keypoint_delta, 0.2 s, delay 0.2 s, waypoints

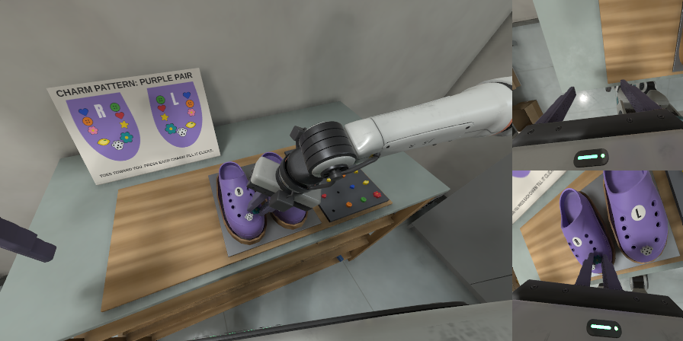R 3 414 235, -36 92 18, 90 39 -18, 20. L -390 310 77, 0 100 0, 94 0 34, 110. Base. Head -7 49. Camera 1332, 0 76 65, 100 0 0

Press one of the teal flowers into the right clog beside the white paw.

R500502501493497499506502496 L499500500501498500501500500 B500500500 E500500
